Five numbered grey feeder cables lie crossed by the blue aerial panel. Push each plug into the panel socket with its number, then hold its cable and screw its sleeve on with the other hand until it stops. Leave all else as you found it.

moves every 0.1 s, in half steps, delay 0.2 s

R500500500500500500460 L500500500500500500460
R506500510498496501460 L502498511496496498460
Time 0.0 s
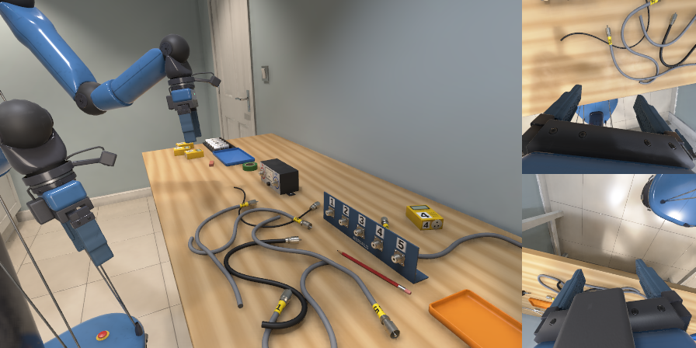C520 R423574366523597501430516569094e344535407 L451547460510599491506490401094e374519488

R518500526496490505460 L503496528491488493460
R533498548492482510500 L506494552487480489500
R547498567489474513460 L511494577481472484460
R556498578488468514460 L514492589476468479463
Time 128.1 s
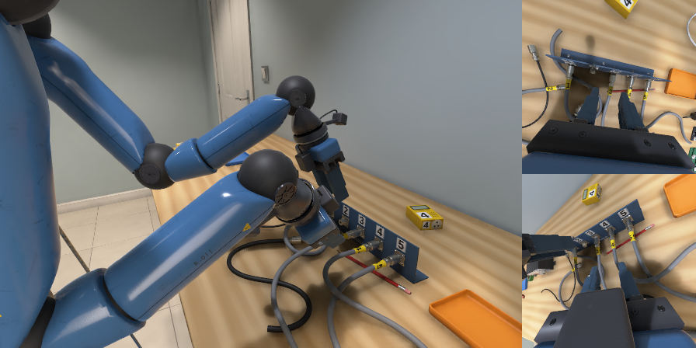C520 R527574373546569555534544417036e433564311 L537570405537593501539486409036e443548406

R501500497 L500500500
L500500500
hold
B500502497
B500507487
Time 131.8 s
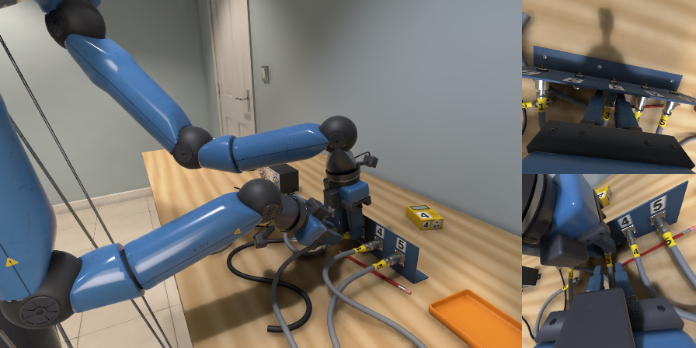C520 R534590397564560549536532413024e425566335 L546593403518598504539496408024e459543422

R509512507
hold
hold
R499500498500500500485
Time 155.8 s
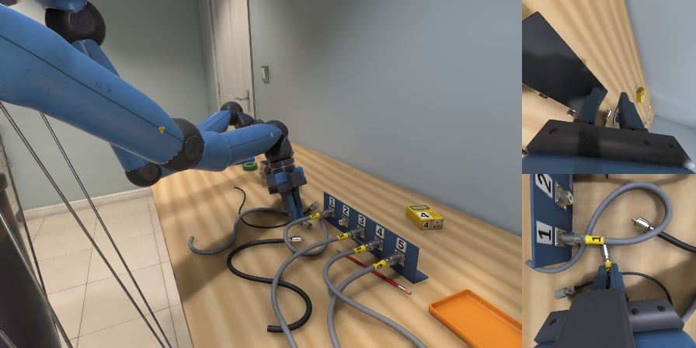C520 R518600435521593471420499440010e459533388 L518575492574566488557428459036e417564451

R479480524
R478464530502498499500
R482450527502496499500
R483430526504492500500
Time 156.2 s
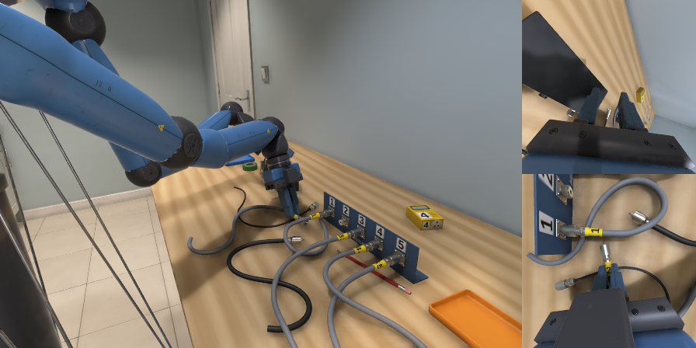C520 R516597438522593471420499440010e458532390 L518575492574566488557428459036e417564451

R489414528506488499500
R491410528507484500500
R494410532507482500500 L500500496500502500500
R505410527504478500500 L504502479500506500500
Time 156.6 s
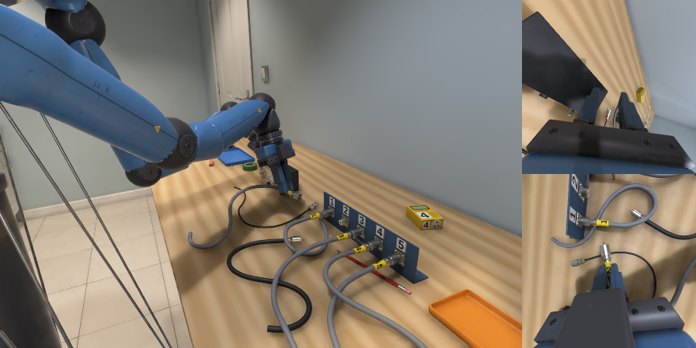C520 R513580444525594477425503434010e456533391 L518575492574566488557428459036e417564451

R519408519502472499500 L506504456500510500500
R536414506496468498500 L510504428500516500500
R552420494492466495500 L516506406500520500500
R564428478489462493500 L519506395500522500500
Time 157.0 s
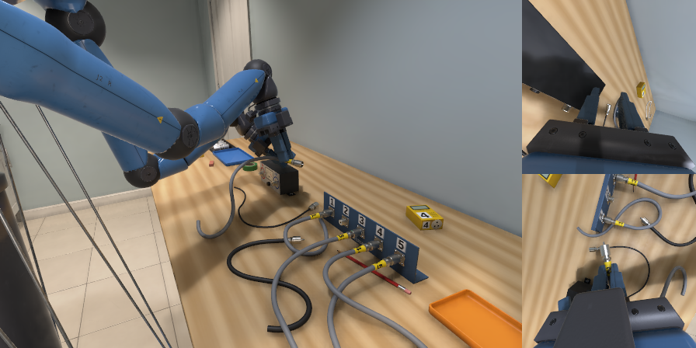C520 R515560450529594484440506420010e457529394 L519576485574566484554428456036e416564450

R568438466486458492500 L518508394499524498500
R561456454484450493500 L518508394499526498500
R548472441482444494500 L517508392500526500500
R529494429482442494500 L515506393500526500500
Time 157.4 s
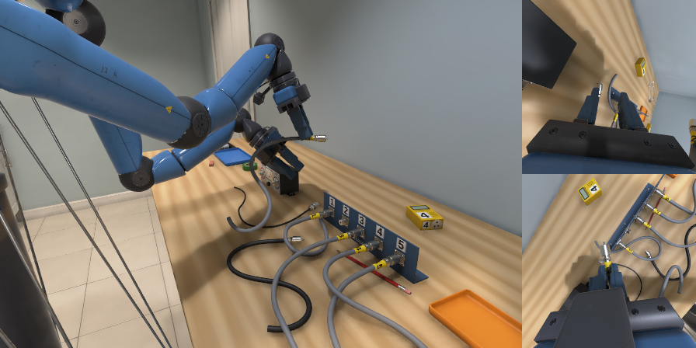C520 R529546444538591487467500406010e462524394 L523578462570565471545428447036e415565445

R511510421484442496500 L515506393499524498500
R495528419485444498500 L515506397499524498500
R486540419486446499500 L515506405500522500500
R482554427491452501500 L511504426500518500500
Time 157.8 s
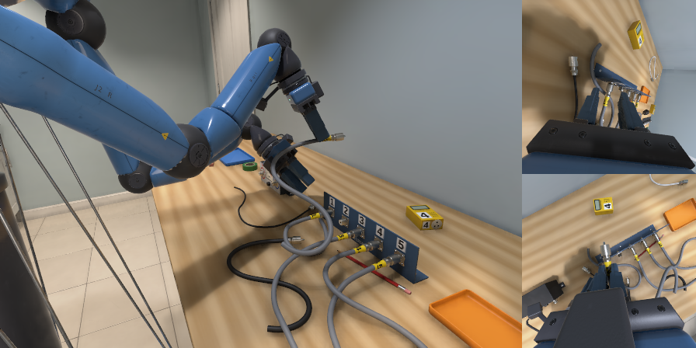C520 R534545428546589495511488401010e463535383 L527580438564565459534428440036e416565442

R479564438499460503500 L506502452500512500500
R476576452507472508500 L503502477
R474584464514486512500 L500500493
R475590478521498515500
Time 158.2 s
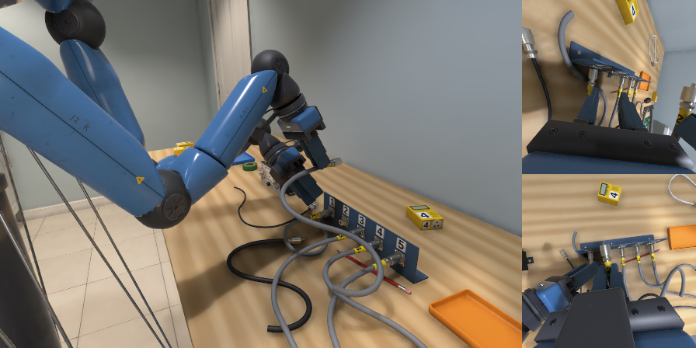C520 R530558413545589508543486411010e456550367 L529581424558566452527428436036e419564441

R478592487524504516500
R485584495524508516500
R491574501521510515500 L500498500500502500500
R498564504517508513500
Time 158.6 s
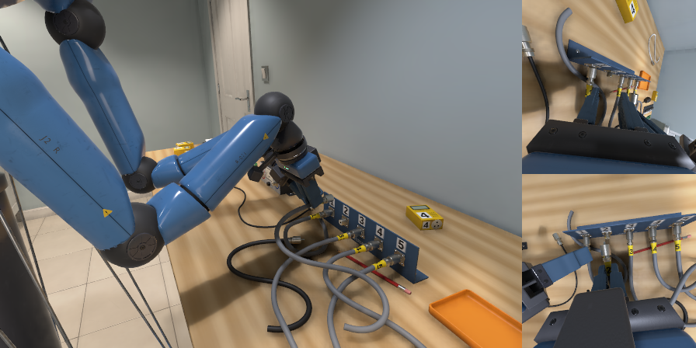C520 R525578408535591523545505411010e448558354 L529581424558565452527428436036e419564440

R504554502515506510500
R513534506509504504500
R519518508503502501500
R513508506
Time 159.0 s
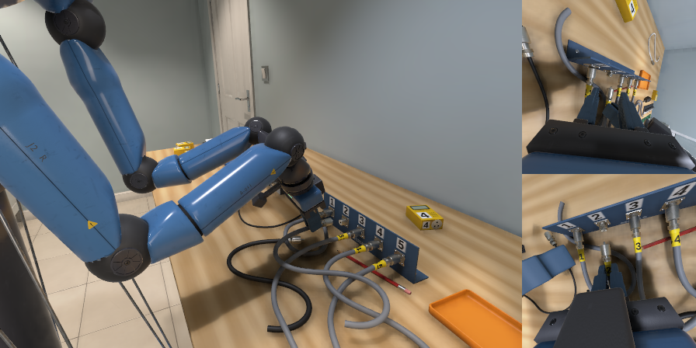C520 R526591409528590532539520410010e445560349 L529581424558565451527428436036e419564441

hold
hold
hold
hold
